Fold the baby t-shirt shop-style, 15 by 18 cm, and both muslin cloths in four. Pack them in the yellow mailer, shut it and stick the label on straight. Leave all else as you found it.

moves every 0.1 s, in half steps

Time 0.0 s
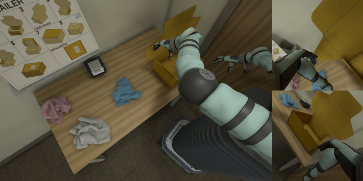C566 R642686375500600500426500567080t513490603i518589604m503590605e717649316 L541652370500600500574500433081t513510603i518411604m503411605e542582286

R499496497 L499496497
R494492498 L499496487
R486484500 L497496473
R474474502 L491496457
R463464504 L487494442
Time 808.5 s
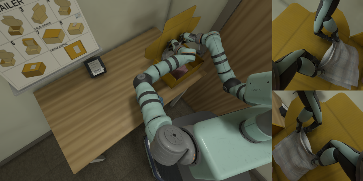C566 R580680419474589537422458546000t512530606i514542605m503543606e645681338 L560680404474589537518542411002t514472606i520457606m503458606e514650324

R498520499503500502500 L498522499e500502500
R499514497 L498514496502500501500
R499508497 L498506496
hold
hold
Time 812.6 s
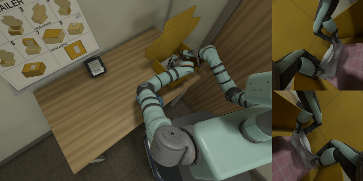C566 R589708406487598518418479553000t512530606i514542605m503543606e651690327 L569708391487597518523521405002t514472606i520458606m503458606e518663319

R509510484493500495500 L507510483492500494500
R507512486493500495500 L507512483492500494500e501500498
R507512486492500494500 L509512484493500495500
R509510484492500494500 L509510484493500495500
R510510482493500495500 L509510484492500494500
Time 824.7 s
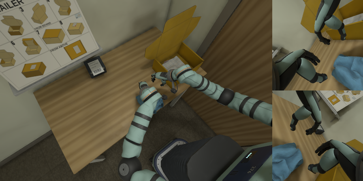C566 R539686345498600503416496554042t513512604i517567606m503567605e625674317 L518686329498600504525504403042t513488604i517433605m503433605e500656236

R515506474507500505500t500483500i500517500m500517500 L518506474505500503500t500517500i500483500m500483500
R520508468508502506500t500482499i500517499m500518500 L523510470507498505500t500519499i500483499m500482500
R521512466508502506500t500487499i500512499m500513500 L524512468508498506500i500490499m500487500
R520514468507502505500 L523512470508498506500i500493499
R519516469507502505500 L522514472508498506500
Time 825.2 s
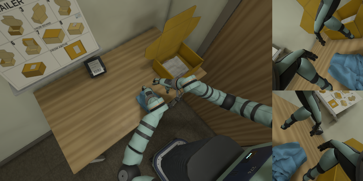C566 R543689337493599510417488555080t512490603i518588605m503589605e632681313 L523689322493599510526512404081t513510603i518413605m503411605e500661229

R518516471508502506500 L519516472508498506500
R517516473508502506500 L518518474507498505500
R517518475508502506500 L519518477507500505500
R514518476507502507500 L518518478508500506500
R513518478505502506500 L516520480508498506500
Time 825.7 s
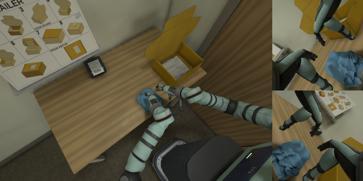C566 R548695330487598518420479555080t512490603i518587605m503589605e640688308 L528695316487598518526520406081t513511603i518410604m503411605e501668223

R514520480507502505500 L514520483508498506500
R511522484508502506500 L511520484508498506500
R509522487508502506500 L510522485508498506500e504516483
R509520487508502506500 L509522487508498506500
R507522490508502506500 L507522490507498505500
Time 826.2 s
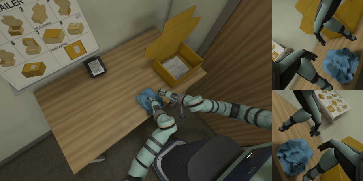C566 R550701327483595524422472555080t512490603i517587605m503589605e646692304 L530701312482595524527528408081t513511603i518411604m503411605e503673218

R506522492508500506500 L506522492507498505500
R506524492507500505500 L506524492507500505500
R505526493507500505500 L506526495507500505500
R503528495505500503500 L503528495507500505500
R502528497505500503500e514500500 L503528495507500505500
